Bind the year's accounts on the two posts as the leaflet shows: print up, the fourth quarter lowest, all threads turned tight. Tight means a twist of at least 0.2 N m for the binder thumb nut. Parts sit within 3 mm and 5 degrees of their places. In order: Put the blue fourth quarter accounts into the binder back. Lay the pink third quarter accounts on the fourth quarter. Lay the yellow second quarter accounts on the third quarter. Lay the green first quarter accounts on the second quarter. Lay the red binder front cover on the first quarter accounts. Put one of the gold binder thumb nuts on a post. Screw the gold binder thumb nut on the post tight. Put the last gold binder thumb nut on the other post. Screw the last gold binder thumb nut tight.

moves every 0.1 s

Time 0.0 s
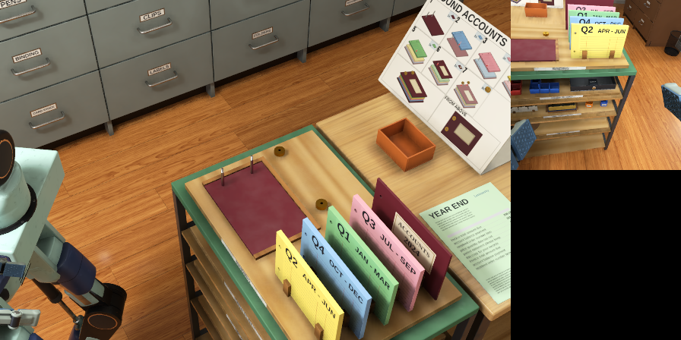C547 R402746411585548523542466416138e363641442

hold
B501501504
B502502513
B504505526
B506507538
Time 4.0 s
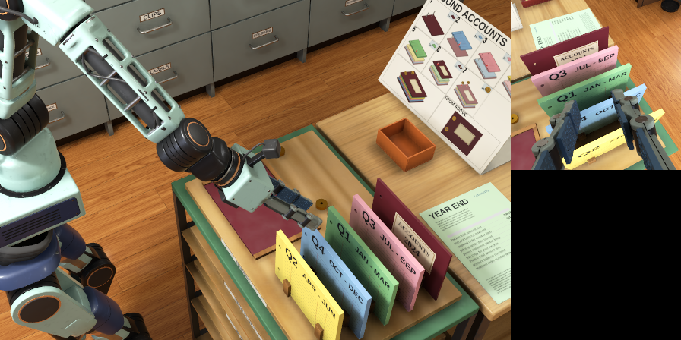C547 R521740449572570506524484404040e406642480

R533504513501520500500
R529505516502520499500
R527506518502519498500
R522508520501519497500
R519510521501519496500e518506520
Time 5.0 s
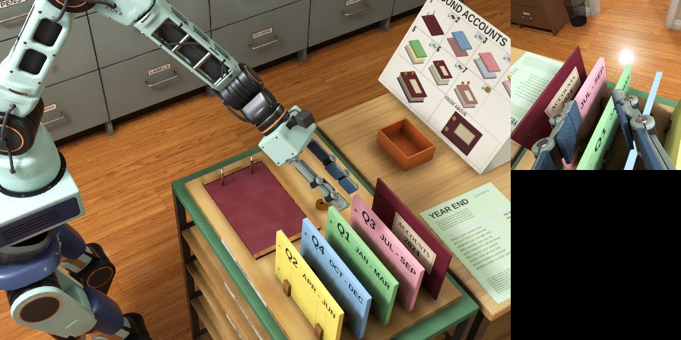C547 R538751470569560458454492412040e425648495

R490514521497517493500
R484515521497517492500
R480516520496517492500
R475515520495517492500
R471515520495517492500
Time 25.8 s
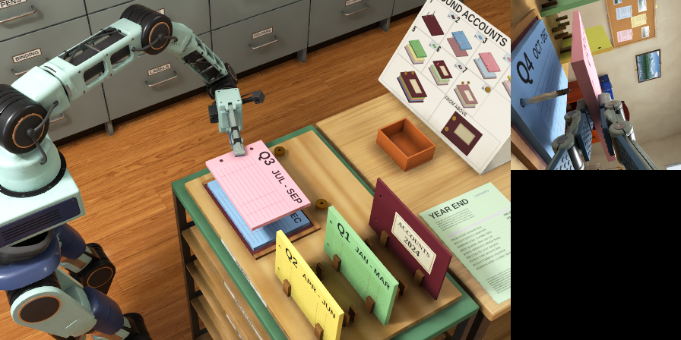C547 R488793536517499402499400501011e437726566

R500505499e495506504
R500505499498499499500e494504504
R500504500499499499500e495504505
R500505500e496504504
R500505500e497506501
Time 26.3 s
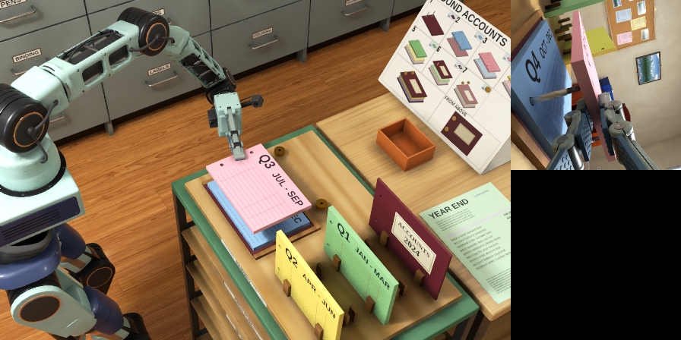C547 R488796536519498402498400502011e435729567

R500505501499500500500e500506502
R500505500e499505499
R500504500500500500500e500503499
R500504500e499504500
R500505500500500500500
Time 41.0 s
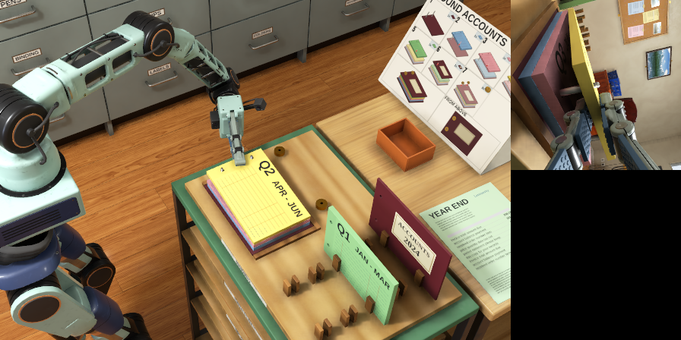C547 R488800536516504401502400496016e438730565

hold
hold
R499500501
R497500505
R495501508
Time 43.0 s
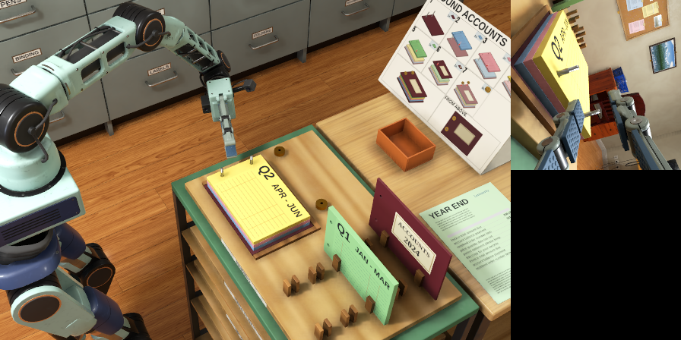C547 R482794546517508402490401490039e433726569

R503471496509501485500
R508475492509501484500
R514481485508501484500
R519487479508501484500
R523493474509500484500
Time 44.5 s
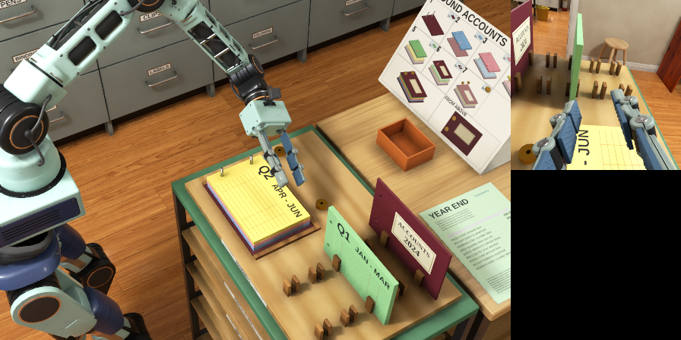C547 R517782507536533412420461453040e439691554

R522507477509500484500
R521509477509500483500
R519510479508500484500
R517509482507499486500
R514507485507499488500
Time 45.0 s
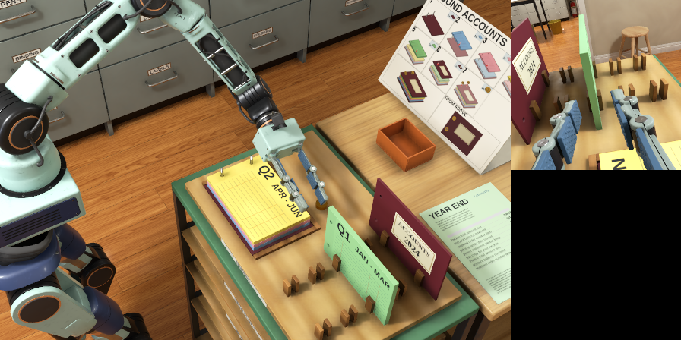C547 R528787496545534417414493450040e442694552

R509505490505500492500
R505503495502500496500
R503501498501500498500
hold
hold
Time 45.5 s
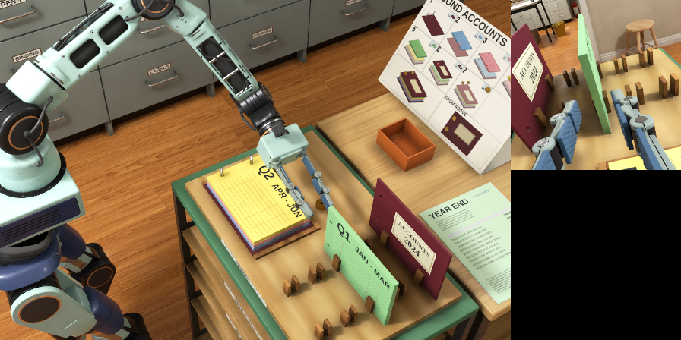C547 R530788493547534418413500450040e443695552

hold
R503502495
R507505489500499500500
R510507483
R511508481500499500488
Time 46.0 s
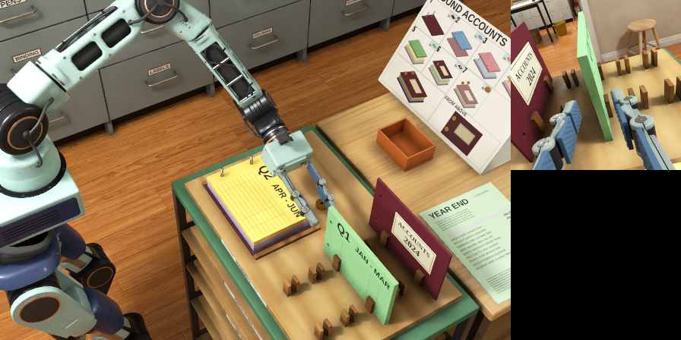C547 R533790488547534419414500450040e445697551

R511508481
R510507484
R508505488
R505503492
R502501496
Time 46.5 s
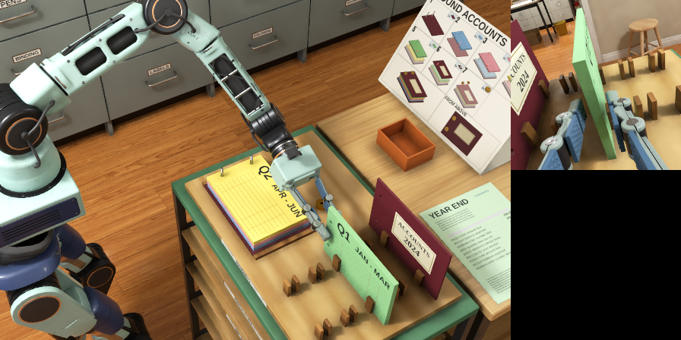C547 R537793481548534419414500449028e449701548

hold
R500500500
R500500500500500500472
hold
hold
hold
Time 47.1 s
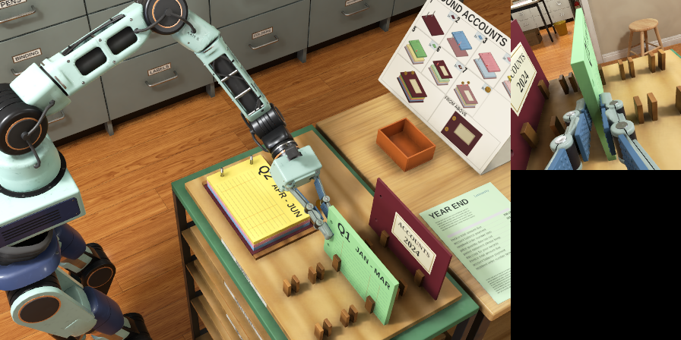C547 R537793481548534419414500449011e449701547

hold
hold
hold
hold
R500492501504500502500
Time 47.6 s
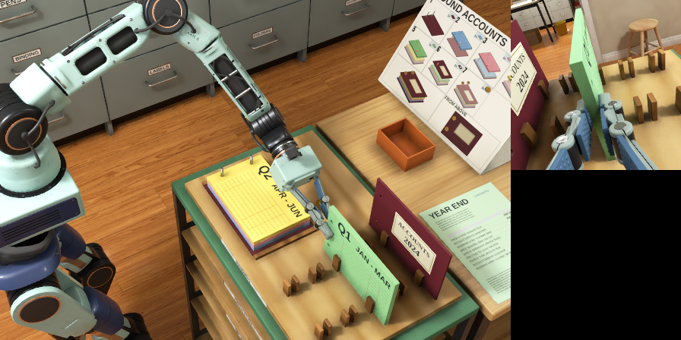C547 R537793481548534419414500449010e449701547

R499483502508500505500
R498473504514501508500
R496466506518501510500
R494461510520500512500
R493461512521500513500
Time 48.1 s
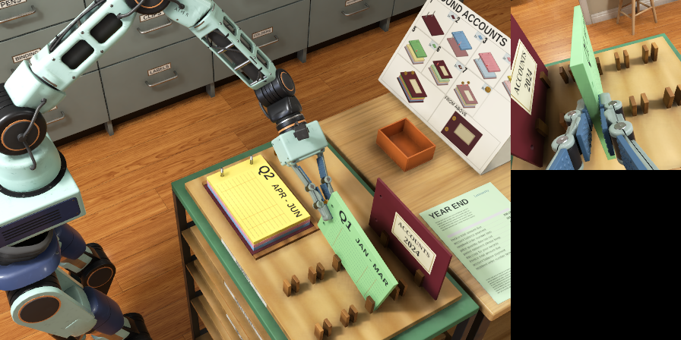C547 R536778484540562432414500450011e445674530

R493464513521500512500
R493466514522500512500
R492470515522500513500
R492473517520500512500
R488471524515499509500e493490470
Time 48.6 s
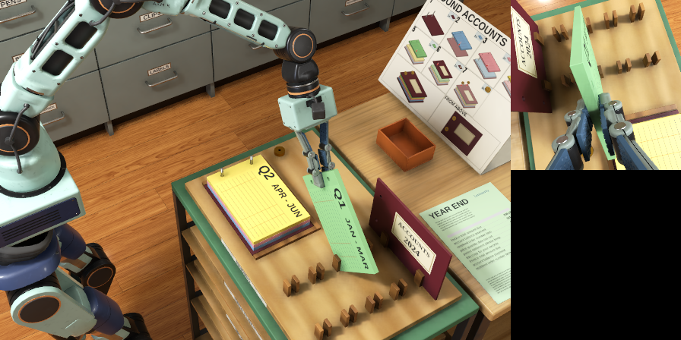C547 R531761491522590463414500450010e439658505

R483466530508499506500e489489481
R480465534502498503500
R479467536499497503500
R477472538496495504500
R475478536493493505500
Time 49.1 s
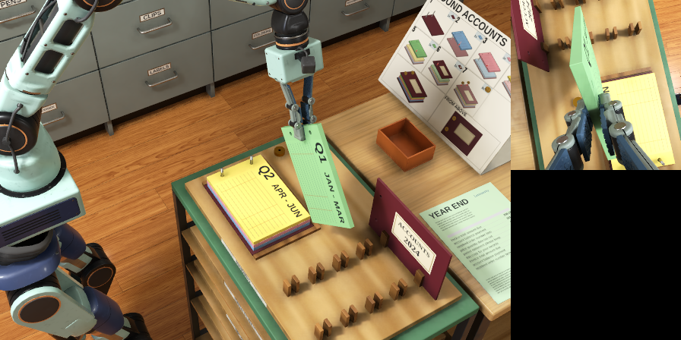C547 R521744509515594469416495445010e431653503

R472490534489489508500
R471502529486485510500
R474511524484484511500
R476515519484485511500
R477518518484485511500
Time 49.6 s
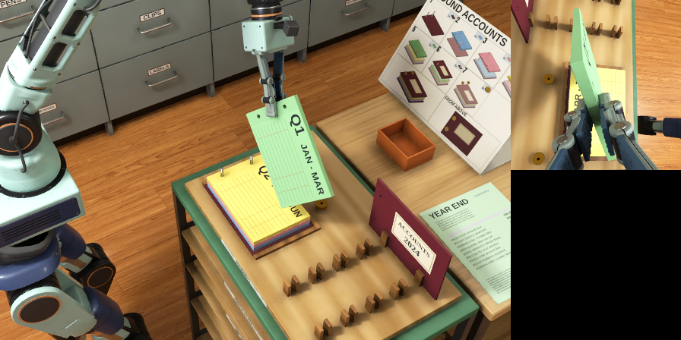C547 R507745524510585449436466431010e431655515

R477519518483485511500
R479520516482486511500
R482523514481487511500
R484527511480489511500
R486529509480491510500
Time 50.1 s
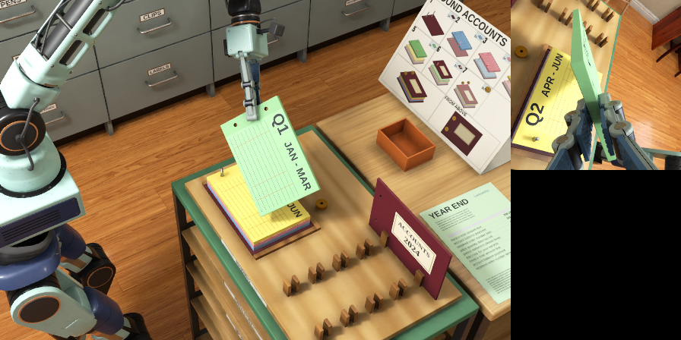C547 R496758533509565425464432436010e438667531

R488532507479492510500e512543541
R491533505478493509500
R492535504477494508500
R493536503477495508500
R493535503477495508500
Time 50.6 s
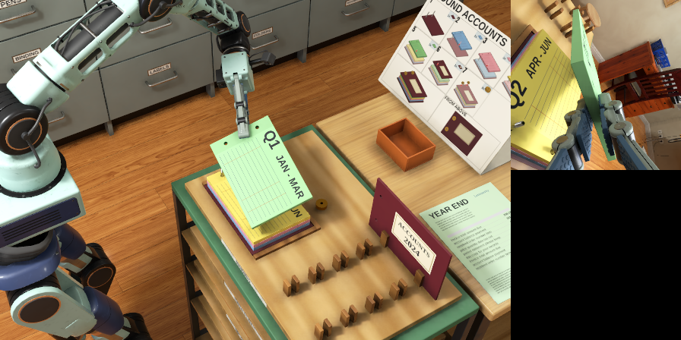C547 R491776536510531405485407468011e443695551

R493535503478494508500e492565534
R494530502481495507500e485558531
R495523502484496506500e483549524
R497516501489497504500e488535514
R498510501493497502500e492520507
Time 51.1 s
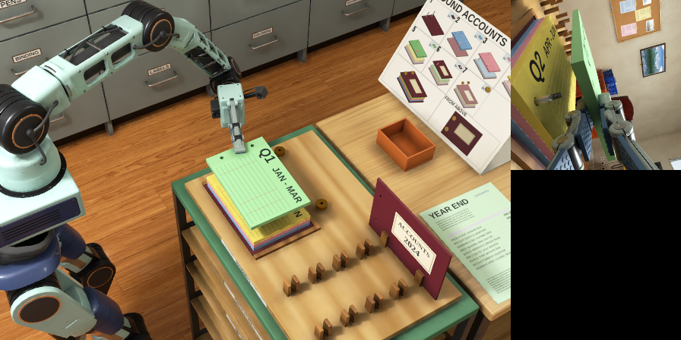C547 R488791537515501401499400499011e438724565

Re496510505
hold
hold
hold
hold
R500499500498500499500
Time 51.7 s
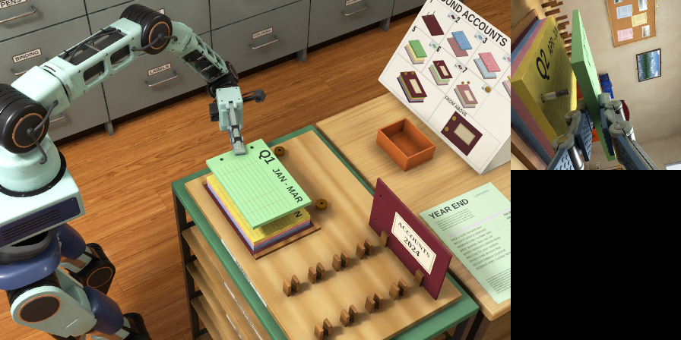C547 R488792537517499401499400501011e437726566

R500501499
R500503498
R499504498e496502503
R499505498499499499500e496502503
R499505499e496503503
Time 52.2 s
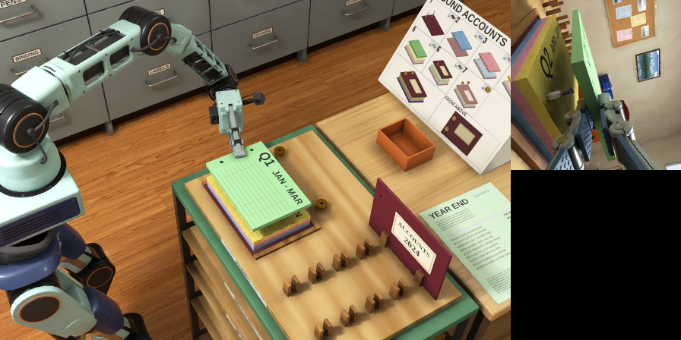C547 R488794536518498402499400502011e436727566

R500503500500500500500e495501504
R500502500501500500500
R500503500501500500500
R500503500
R500503500501500501500
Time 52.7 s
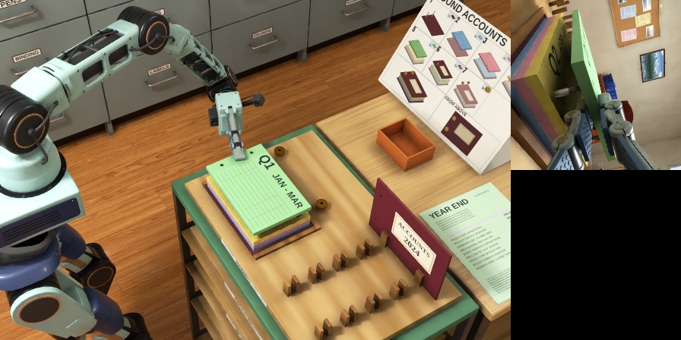C547 R488796536518501402499400499011e435728567

R499502500501500501500
R500502500
R500501500500500500500
hold
hold
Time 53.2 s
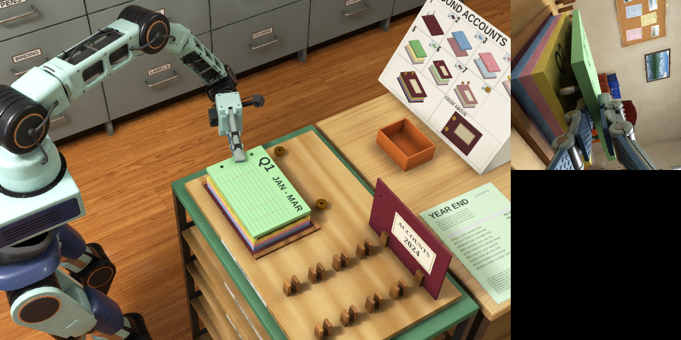C547 R488797536518503402501400497011e435727567

hold
R500500500500500500510
R500500500500500500505
hold
R498500502
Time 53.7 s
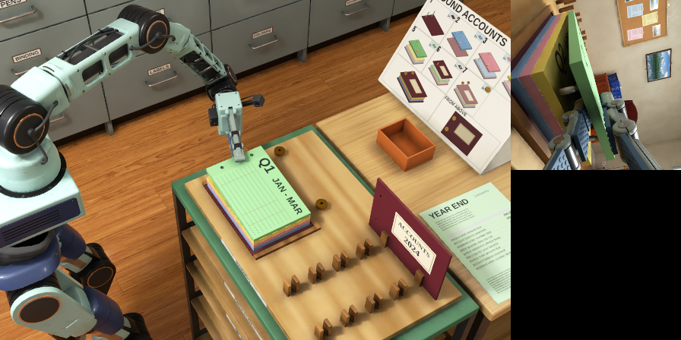C547 R488797536518504402501400496016e435727567

R496500506
R495500508
R495501509
R495501509
R495502509
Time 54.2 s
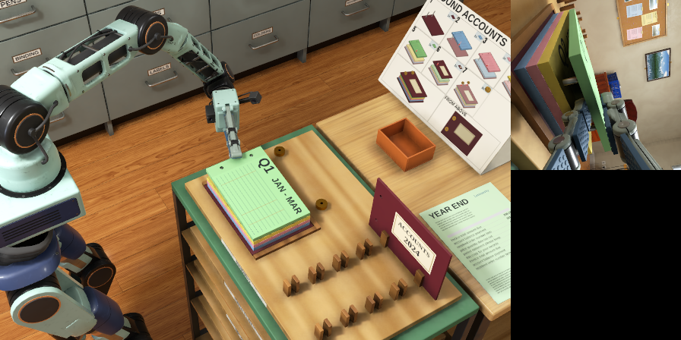C547 R485798540518504402501400496016e434728568

R494501510
R494501511
R494500511
R495500509
R497500505
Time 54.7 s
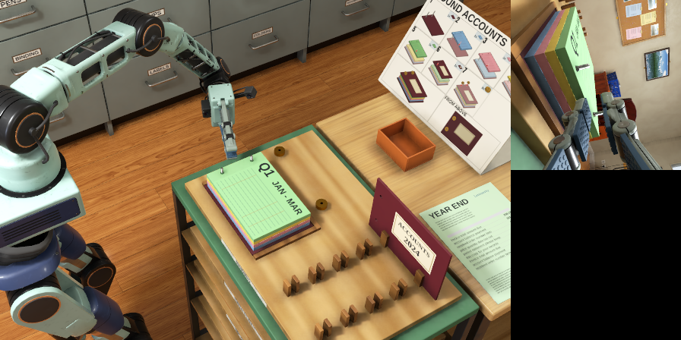C547 R482798546518503402501400497016e432731569

R499500502
hold
hold
R500495500501500497524
R500489500503500494500
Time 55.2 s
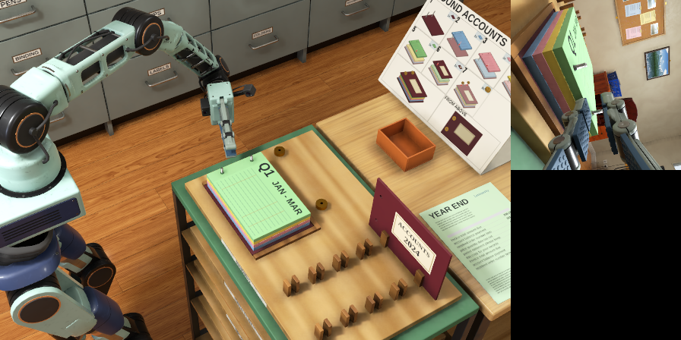C547 R482797546518504402498400496019e431730570

R500481500505500489500
R501476499506499486500
R505475498507499484500
R511477495508499484500
R521483491508499484500
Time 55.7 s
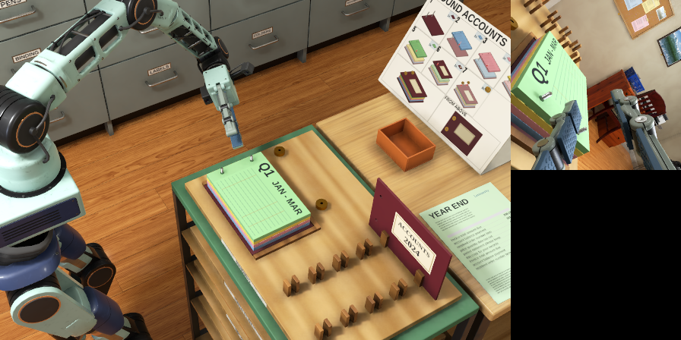C547 R486785544522511403472406482040e430713570

R529489488508499483500
R536494485508500483500e508493493
R540496483508499483500e509496493
R541498482508499484500e510498492
R541498481508498484500e512498491
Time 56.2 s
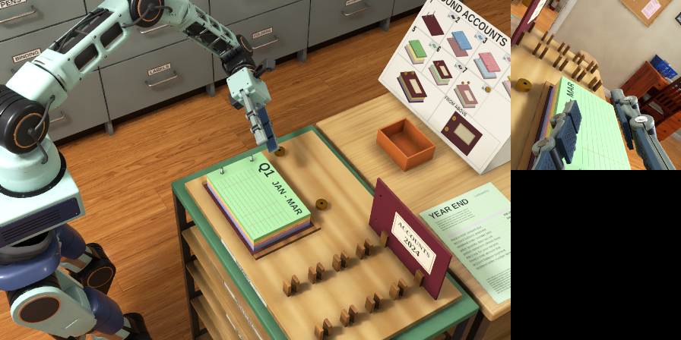C547 R506782535527518405444423470040e434709566

R542497482508498483500
R541497483508498483500
R540499483508498484500
R539500483508498483500
R537502484508498483500
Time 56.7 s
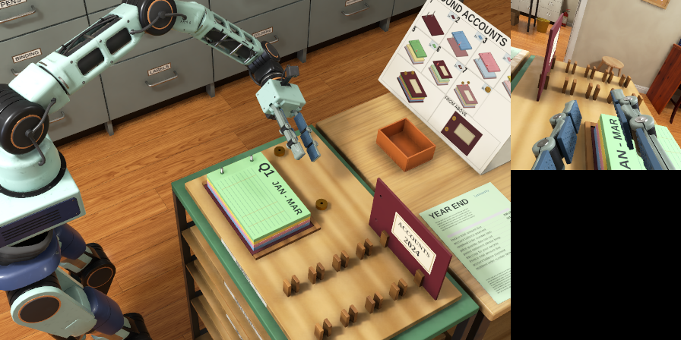C547 R528781526535521409424449459040e441710560

R537504484508498483500
R535506485508498483500
R532507486508498483500
R531510487508498484500
R530511488507498484500
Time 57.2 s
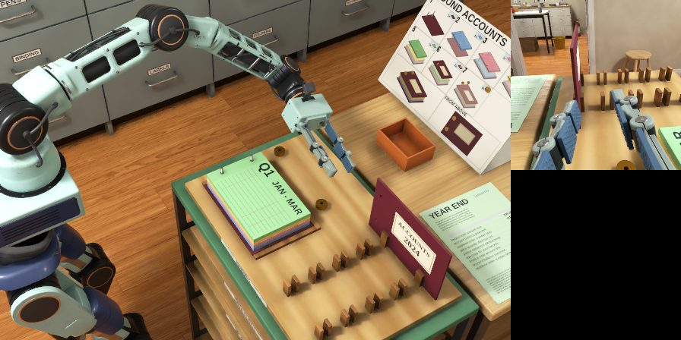C547 R546784518544522413414481452040e447717555

R526510489506499485500
R521508491506499488500
R514505494504498492500
R508503496502499495500
R504502499
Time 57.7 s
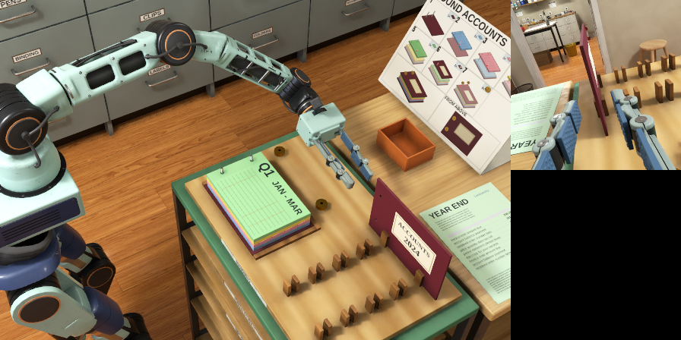C547 R554788514548520415413500451040e451724551

hold
R500500500500499500500
hold
hold
hold
R503501495
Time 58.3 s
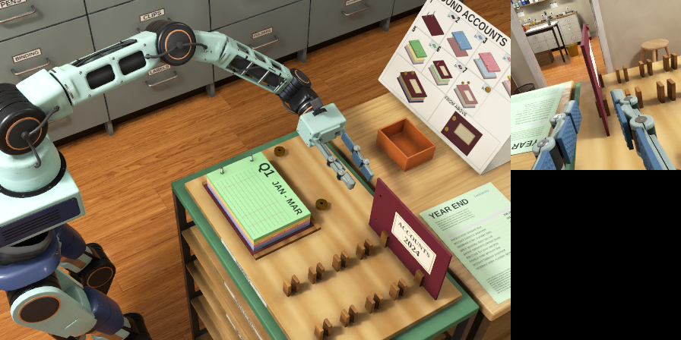C547 R554788514549520415413500450040e451724551

R507503488501500500500
R510505482
R512505481501500500488
R511504482e506507493
R510504483500499500500
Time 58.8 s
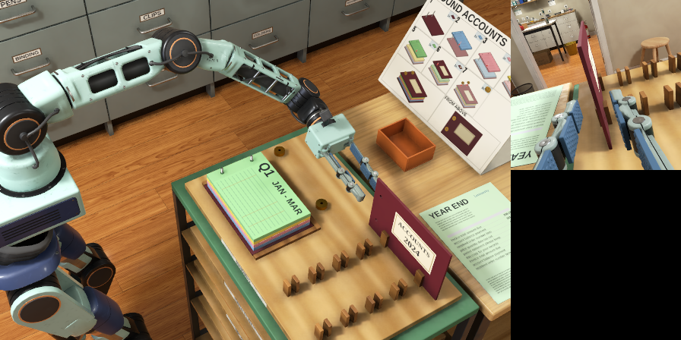C547 R559790505548521415413500450032e454726547

R508503488
R505502491
R503501496
hold
hold
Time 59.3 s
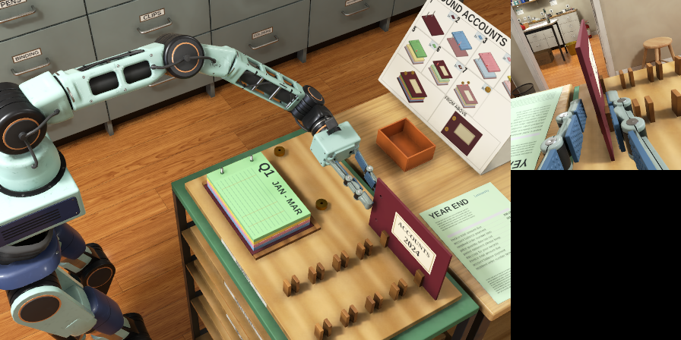C547 R562791502549521416414500450028e456727545

R500500500500500500472
hold
hold
hold
hold
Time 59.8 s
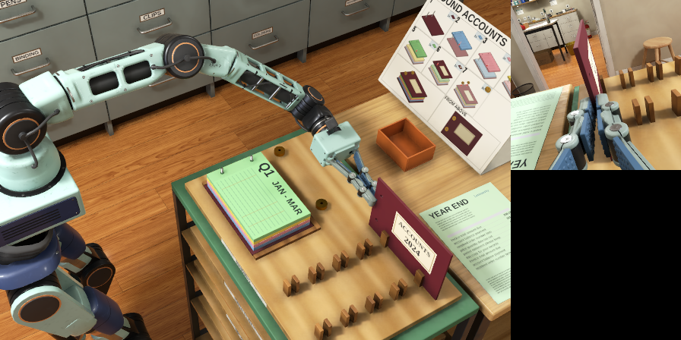C547 R562791501549521416414500450004e456727545

hold
hold
hold
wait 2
R499491502503500502500
R497481505508500505500
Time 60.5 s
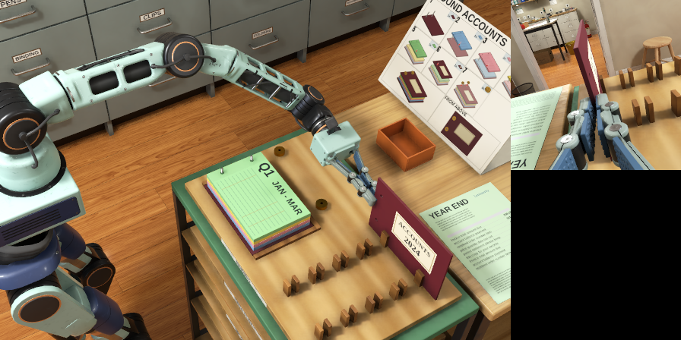C547 R562790502549523416414500449004e455725545

R494467510514500508500
R491460514518501510500
R488456520520501512500
R486456524521501513500
R484458528521501513500
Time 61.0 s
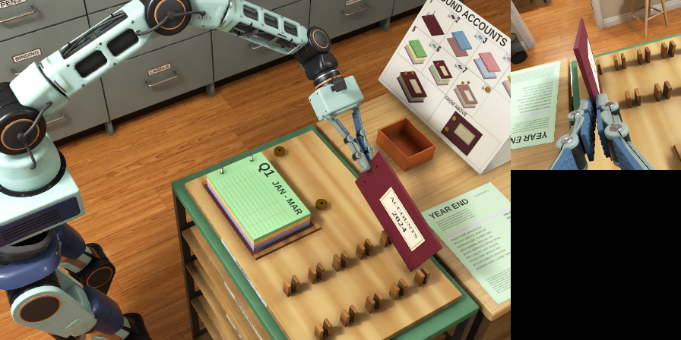C547 R556768511541559430414500450004e452690536

R484461529520500512500
R483460530515499510500
R483458530509499507500
R482460531502499504500
R481461530498498504500
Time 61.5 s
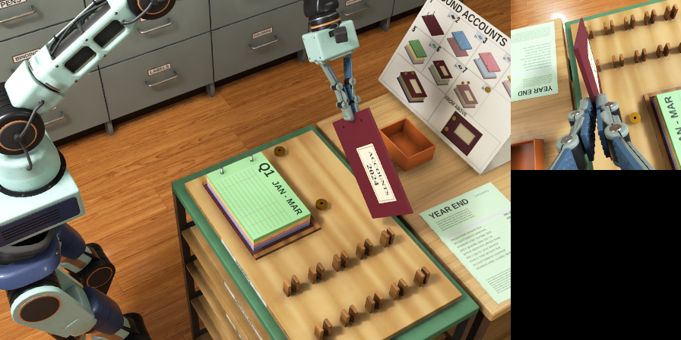C547 R547747527531579447415498448004e447675529

R474467529494495506500
R467477525490491509500e483493518
R463494518486488512500
R462508510484488514500
R463518504483488514500
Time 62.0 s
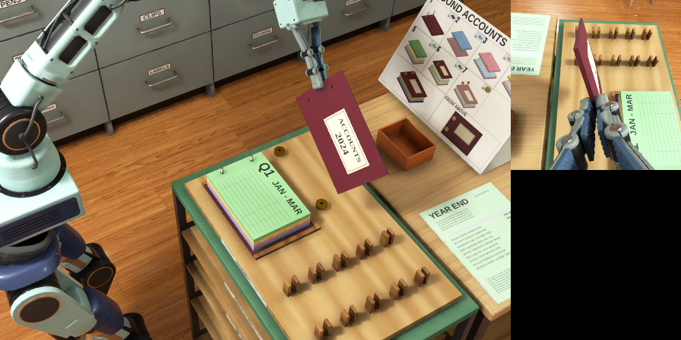C547 R530739538527573437427473437004e438671537

R462521503482487515500
R464522503482487514500
R465525502482488515500
R466529502481490515500
R469531502481492514500
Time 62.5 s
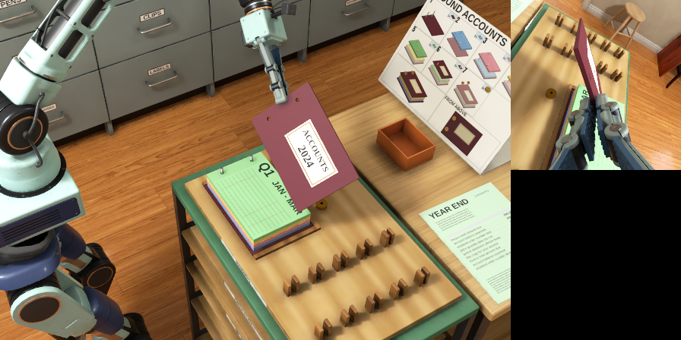C547 R510752540525556421455435439004e433673545

R472535502480493513500
R474538502479493513500
R475541502478494512500
R476543502477495512500
R478542502477496511500
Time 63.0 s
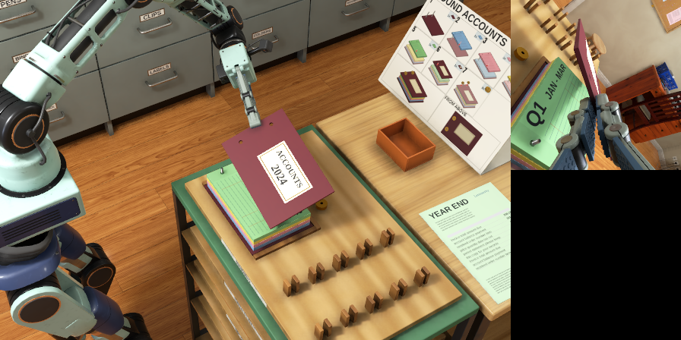C547 R496773541525527407480407468004e434694560

R477543501478496511500
R480538501480496510500
R484530501484497508500
R489521501489498505500
R494512500494498503500
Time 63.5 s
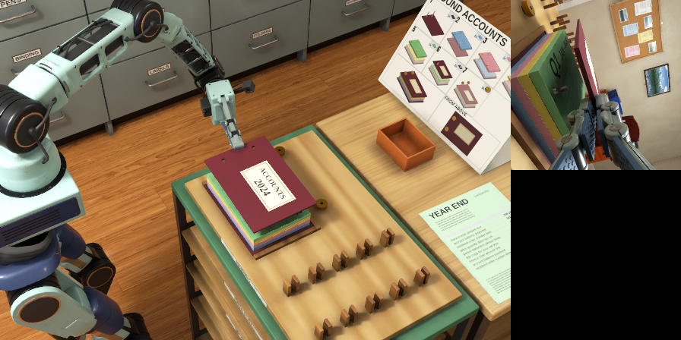C547 R486792542529500404498400500004e432722569

R497505500
R499502500499500500500
hold
R500500500499500500500
hold
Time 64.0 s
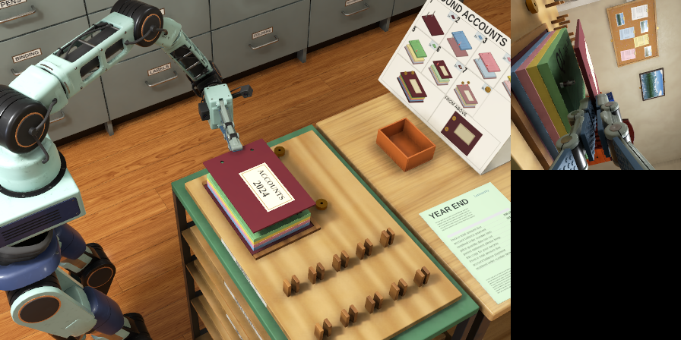C547 R486793542529498404499400502004e432724569

hold
R500500499
R499503498501500500500
R499505498
R499505499501500500500
R500505499502500500500
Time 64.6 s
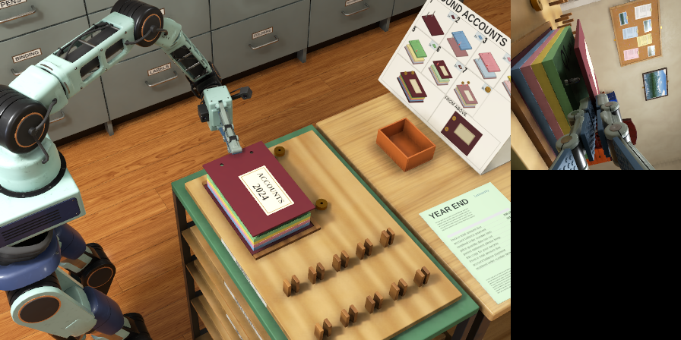C547 R485795541530500404500400500004e432724569

R500504499
hold
hold
hold
R500500500500500500510
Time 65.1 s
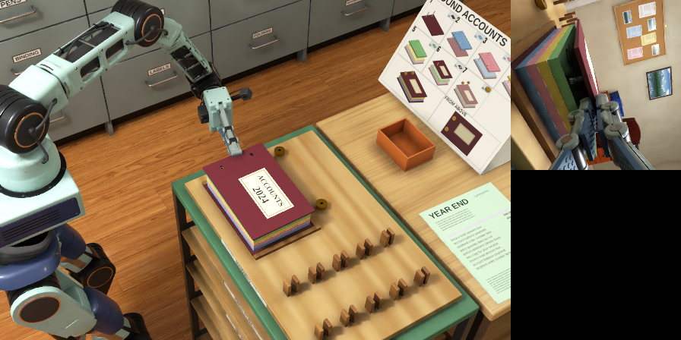C547 R485796541530502405500400498004e432723569

R500500500500500500507
hold
R500500500
R500500501
R498500503
